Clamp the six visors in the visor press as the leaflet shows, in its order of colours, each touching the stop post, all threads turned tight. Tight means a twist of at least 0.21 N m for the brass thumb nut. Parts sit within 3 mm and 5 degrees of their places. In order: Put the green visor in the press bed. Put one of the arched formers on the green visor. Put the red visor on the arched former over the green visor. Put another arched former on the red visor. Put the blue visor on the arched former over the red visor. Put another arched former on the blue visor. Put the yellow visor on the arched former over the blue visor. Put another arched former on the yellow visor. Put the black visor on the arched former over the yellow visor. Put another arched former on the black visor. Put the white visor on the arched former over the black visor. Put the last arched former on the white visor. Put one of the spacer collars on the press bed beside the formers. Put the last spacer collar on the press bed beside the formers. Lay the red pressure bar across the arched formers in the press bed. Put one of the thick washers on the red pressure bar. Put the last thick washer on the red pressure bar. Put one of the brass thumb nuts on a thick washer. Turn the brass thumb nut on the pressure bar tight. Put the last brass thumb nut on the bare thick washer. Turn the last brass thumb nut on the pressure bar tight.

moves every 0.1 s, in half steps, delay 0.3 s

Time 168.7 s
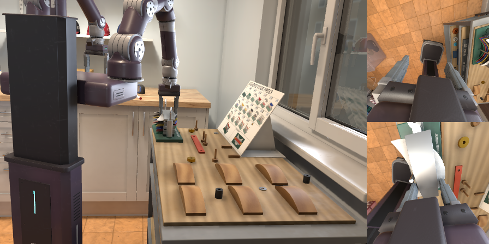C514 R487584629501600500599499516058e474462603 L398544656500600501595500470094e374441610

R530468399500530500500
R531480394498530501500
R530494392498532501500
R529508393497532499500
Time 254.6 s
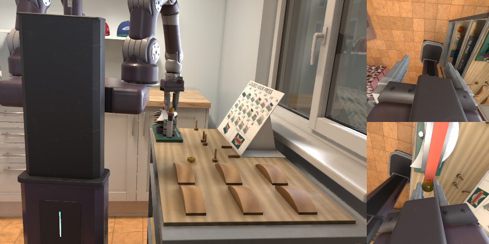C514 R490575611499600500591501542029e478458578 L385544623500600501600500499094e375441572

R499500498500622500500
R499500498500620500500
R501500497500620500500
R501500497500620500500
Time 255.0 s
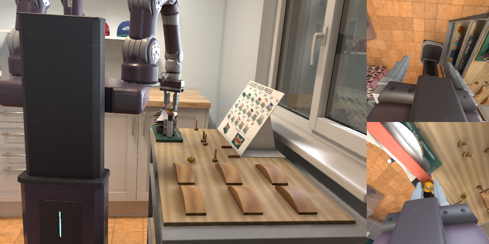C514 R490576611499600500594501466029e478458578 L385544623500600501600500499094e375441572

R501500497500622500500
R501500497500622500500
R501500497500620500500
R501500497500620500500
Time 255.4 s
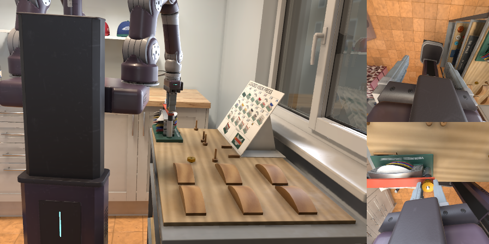C514 R490576611500600501521501402029e478457578 L385544623500600501600500499094e375441572

R501500497501622502500
R501500497501622502500
R501500497498622501500
R501500497498612501500
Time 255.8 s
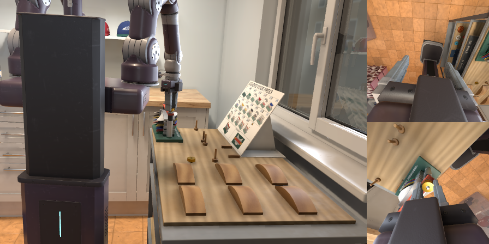C514 R490576611501600501437501423029e478457578 L385544623500600501600500499094e375441572

R501500497500570500500
R501498497500526500500
hold
hold
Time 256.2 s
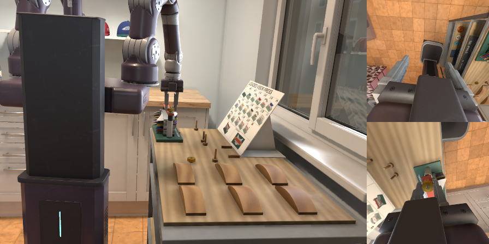C514 R490576611500600500400500499029e478457579 L385544623500600501600500499094e375441572

R501498497500450500510
R501498497500400500500e498504494 Le500498500
R499498498500380500500
R499498498500380500500
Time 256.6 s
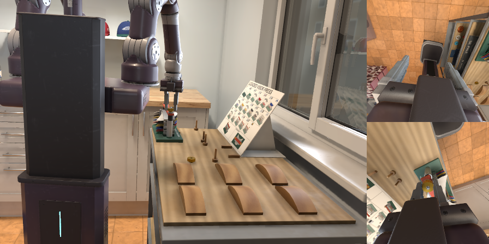C514 R490576611500600500401500511029e478457579 L385544623500600501600500499094e375441572

R499498498501380502500
R499500498501378502500
R499500498502378499500
R499498498502380499500
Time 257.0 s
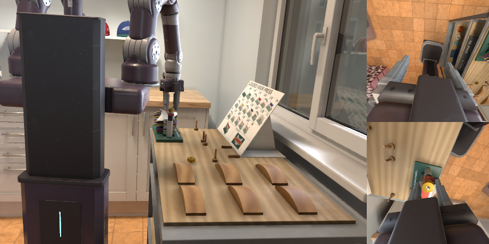C514 R490576610500600500423500436039e478458578 L385544623500600501600500499094e376440572

R499498498500380500500
R498498497500380500500
R499498498500378500500
R501498497500378500500
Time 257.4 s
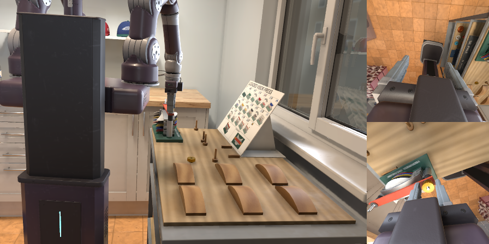C514 R490576611500600501491501400039e478458578 L385544623500600501600500499094e376440572

R501498497500380500500
R498498497500380500500
R498498497500378500500
R499498498500378500500
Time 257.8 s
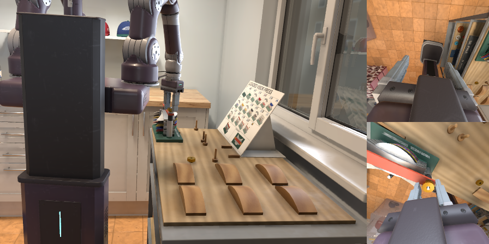C514 R490576611499600501580501439039e478458578 L385544623500600501600500499094e376441572

R499498498502380499500
R499500498502380499500
R501500497500380500500
R501498497500380500500
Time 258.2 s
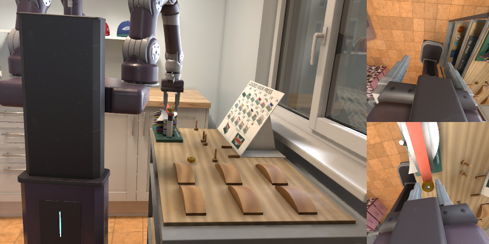C514 R490576611499600500597501524039e479458578 L385544623500600501600500499094e375440572

R499498498502380499500
R499498498502378499500
R499498498500378500500e497504495 Le500498500
R499498498500380500500
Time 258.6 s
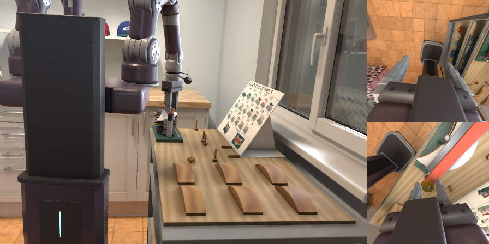C514 R490576611499600499542501591039e479458578 L385544623500600501600500499094e375440572

R501498497502380499500e500502500 Le499506496
R501498497502388499500
R499498498500430500500
R499498498500474500500
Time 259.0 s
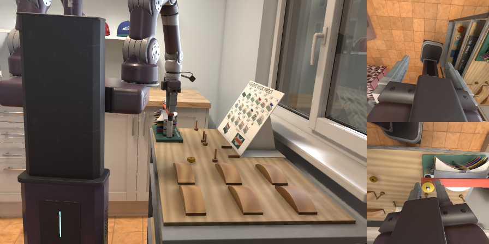C514 R490576611500600499455501589039e478458578 L385544623500600501600500499094e376440572

R499498498
hold
R499498498500508500461
R501498497500550500500
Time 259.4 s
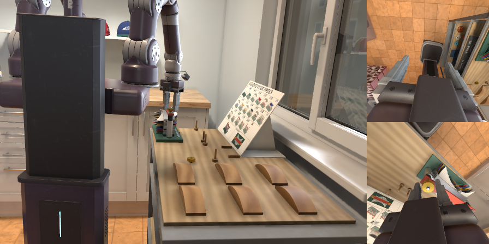C514 R490576611500600500415501553039e478458578 L385544623500600501600500499094e375441572

R501498497500596500500
R501498497500618500500
R501498497500620500500
R501498497500620500500
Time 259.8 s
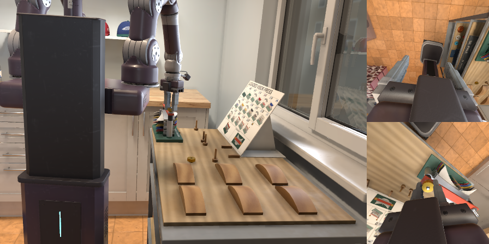C514 R490576611500600500424501565029e478458578 L385544623500600501600500499094e375441572

R501498497500622500500
R501498497500622500500
R501498497500620500500
R501498497500620500500
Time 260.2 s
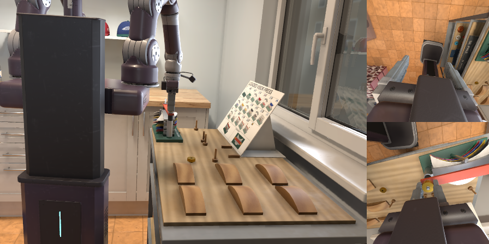C514 R490576611500600499502501600029e478458578 L385544623500600501600500499094e375441572

R499498498500622500500
R499498498500622500500
R501498497500620500500
R501498497500620500500
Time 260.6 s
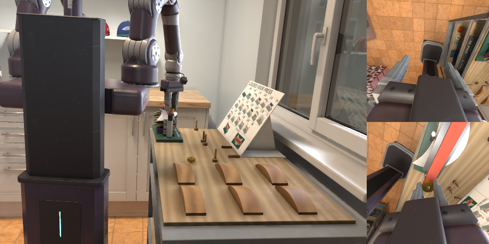C514 R490576611499600500579501561029e478458578 L385544623500600501600500499094e375441572

R501498497500620500500
R499498498500620500500
R499498498500622500500
R499498498500622500500
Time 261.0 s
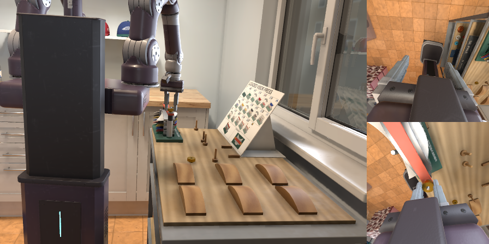C514 R490576611499600500599501487029e478458578 L385544623500600501600500499094e375441572

R499498498500620500500
R501498497500620500500
R501498497500622500500
R501498497500622500500e498504494 Le500498500
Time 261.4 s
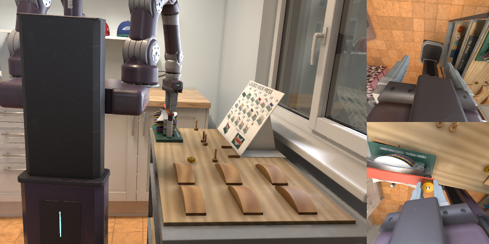C514 R490576611500600501542501409029e478457578 L385544623500600501600500499094e375441572

R499498498500620500500
R499498498500620500500
R499498498500622500500
R501498497500622500500
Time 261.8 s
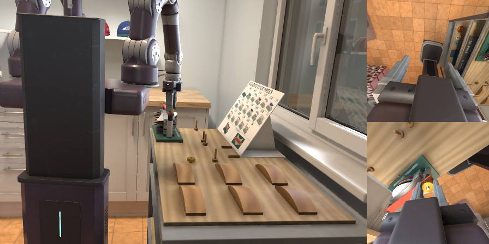C514 R490576611500600500455501411029e478458578 L385544623500600501600500499094e375441572

R501498497500612500500
R501498497500570500500
R501498497500526500500
hold
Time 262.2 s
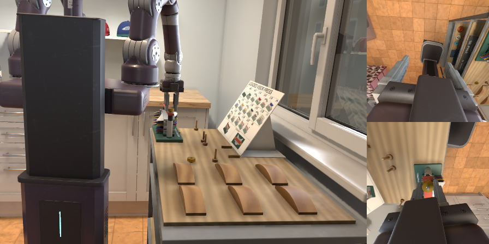C514 R490576611501600500402501479029e478458578 L385544623500600501600500499094e375441572

hold
R499498498500450500510
R499498498500400500500
R501500497501380502500
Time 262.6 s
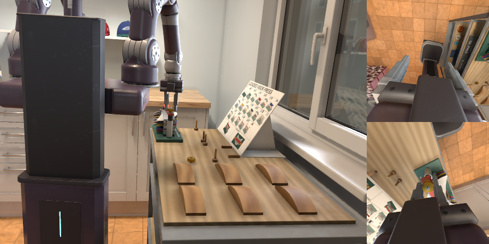C514 R490576611501600500401501511029e478458578 L385544623500600501600500499094e375441572

R501500497501380502500
R499498498500380500500
R499498498500378500500
R498498497500378500500
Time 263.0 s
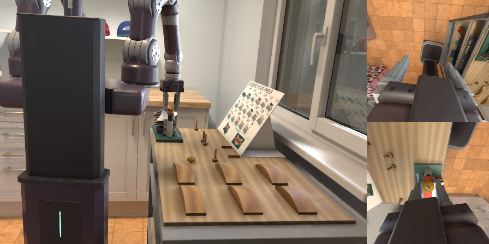C514 R490576611500600500411500455039e478458578 L385544623500600501600500499094e375441572

R499498498500380500500
R499498498500380500500
R499498498500380500500
R499498498501380502500
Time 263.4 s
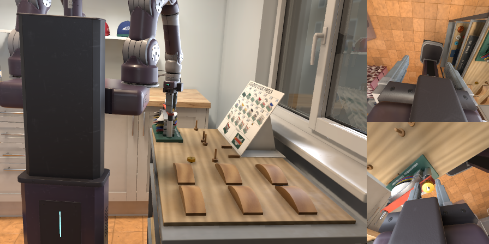C514 R490576611500600500480500402039e478458578 L385544623500600501600500499094e375441572

R499498498501378502500
R499498498502378499500
R499498498502380499500
R498498497500380500500
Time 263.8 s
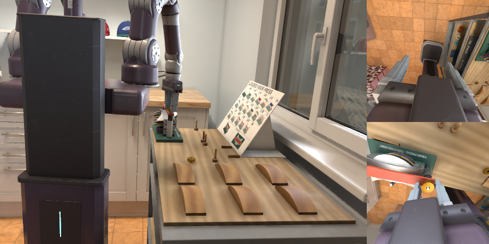C514 R490576611499600500564501423039e479458578 L385544623500600501600500499094e375441572

R501498497500380500500
R501498497500378500500
R499498498502378499500
R499498498502380499500
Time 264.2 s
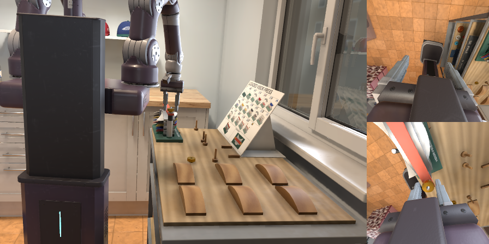C514 R490576611499600500600501502039e479458578 L385544623500600501600500499094e375441572

R499498498500380500500
R499498498500380500500
R499498498502380499500e495504493 Le500498500
R501498497502378499500
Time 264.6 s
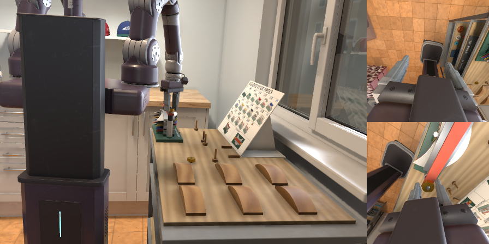C514 R490576611499600500561501579039e478458578 L385544623500600501600500499094e375441572

R499498496500378500500
R501500497500380500500
R499500498500388500500
R499498498500430500500
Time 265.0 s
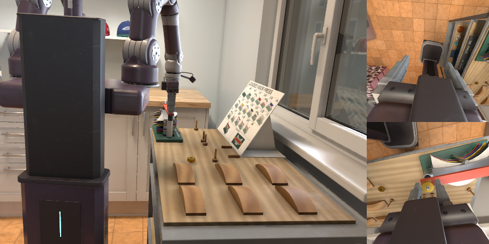C514 R490576611500600500476500597039e478458578 L385544623500600501600500499094e375441572

R499498498500474500500
hold
hold
R499498496502550499461
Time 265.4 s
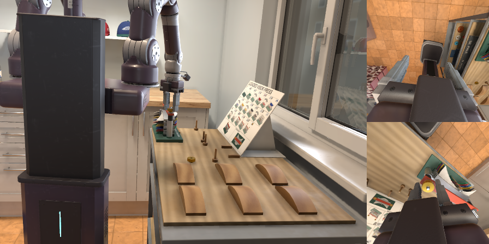C514 R490576611500600499416501555039e478458578 L385544623500600501600500499094e375441572

R498498497502600499500
R501498497500620500500
R499498498500622500500
R499498498500622500500
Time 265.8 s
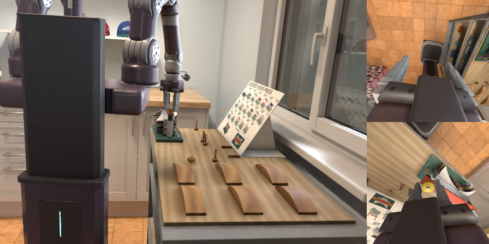C514 R490576611500600500423501564029e478458578 L385544623500600501600500499094e375441572

R499498498500622500500
R499498498500620500500
R499498498500620500500
R499498498500622500500
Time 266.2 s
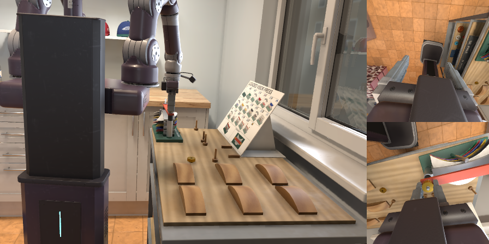C514 R490576611500600499502501600029e478458578 L385544623500600501600500499094e375441572

R499498498500622500500
R499498498500620500500
R499498498500620500500
R499498498500622500500
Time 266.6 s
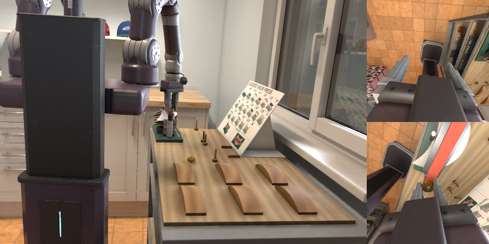C514 R490576611500600500579501561029e478458578 L385544623500600501600500499094e375441572

R499498498500622500500
R499498498500620500500
R499498498500620500500
R499498498500620500500
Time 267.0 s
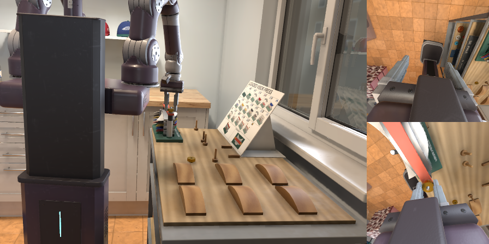C514 R490576611499600500597501476029e478458578 L385544623500600501600500499094e375441572

R501498497500620500500
R501498497500622500500
R501498497500622500500
R501498497500620500500
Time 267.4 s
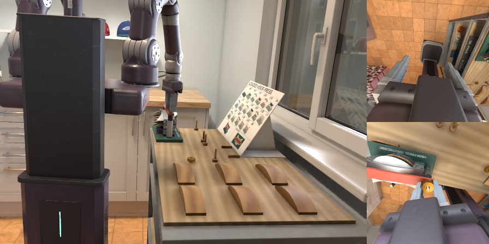C514 R490576611500600501542501409029e478458579 L385544623500600501600500499094e375441572

R501498497500620500500
R501498497500622500500
R501498497500622500500
R501498497500620500500
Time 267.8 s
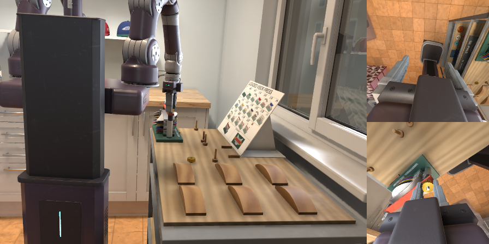C514 R490576611500600501455501410029e478458579 L385544623500600501600500499094e375441572

R501498497500612500500
R501498497500572500500
hold
R501498497500504500500
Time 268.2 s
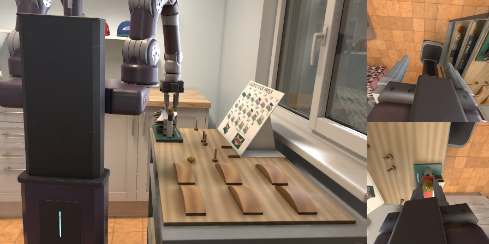C514 R490576611501600500402501479029e478458579 L385544623500600501600500499094e375441572

hold
hold
R501498497500450500510
R501498497500400500500
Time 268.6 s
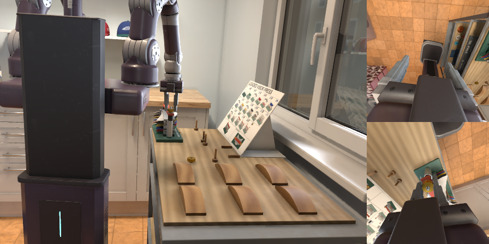C514 R490576611501600500401501511029e478458579 L385544623500600501600500499094e375441572

R501498497500378500500
R499498498500378500500
R499498498500380500500e499504496
R499500498500380500500
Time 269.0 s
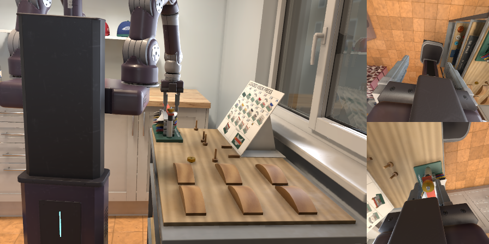C514 R490576611501600500403501476039e478458579 L385544623500600501600500499094e375441572

R498498497500378500500
R499496498500378500500
R499498498500380500500
R499500498500380500500
